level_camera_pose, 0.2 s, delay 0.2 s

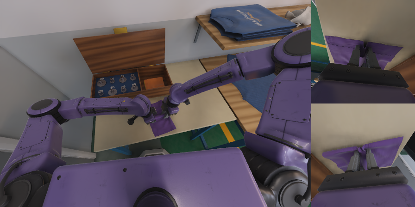R 57 591 263, -23 97 -9, 36 0 -93, 23. L -19 591 233, 23 97 9, -36 0 93, 23. Base. Head -6 60. Camera 608, 0 87 50, 100 0 0
R514648316477597491536500407023 L495648308523597509464500593023 B500500500 E500500

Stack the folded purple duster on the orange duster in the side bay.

R514648316477597491536500407008 L495648309523597509464500593017
